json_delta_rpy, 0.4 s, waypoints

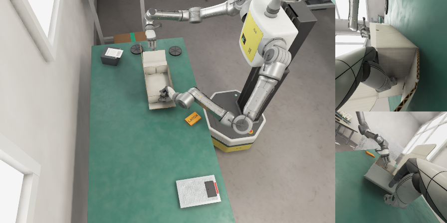R 668 -264 87, 1 51 -86, 3 86 51, 11, tips 15 31 134, 17 70 135, 6 47 80, -11 43 71. L 681 123 42, 75 -15 -64, 11 99 -11, 0, tips 17 -44 133, 18 -56 135, 7 -49 68, -11 -47 60. Base. Camera 789 1029 1296, -9 -53 -84, -99 16 1

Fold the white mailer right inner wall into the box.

{"right": {"position": {"x": -2.0, "y": 50.9, "z": 10.0}, "rotation": {"roll": 5.3, "pitch": -0.3, "yaw": 0.0}, "grip": 0.12, "thumb": {"thumb_x": 0.1, "thumb_y": 0.5, "thumb_z": -0.1}, "index": {"index_x": -0.3, "index_y": 0.0, "index_z": -0.2}, "middle": {"middle_x": -0.2, "middle_y": 0.1, "middle_z": 0.2}, "ring": {"ring_x": 0.0, "ring_y": 0.3, "ring_z": -0.3}}, "left": {"position": {"x": -2.3, "y": -1.7, "z": 0.0}, "rotation": {"roll": 0.0, "pitch": 3.2, "yaw": 0.1}, "thumb": {"thumb_x": 1.0, "thumb_y": -30.0, "thumb_z": -15.0}, "index": {"index_x": 5.6, "index_y": 30.5, "index_z": -17.5}, "middle": {"middle_x": 0.1, "middle_y": 0.1, "middle_z": 0.4}, "ring": {"ring_x": 0.0, "ring_y": -0.1, "ring_z": 0.0}}, "base": {"forward": 0.0, "left": 0.7, "turn_left": 0.0}}
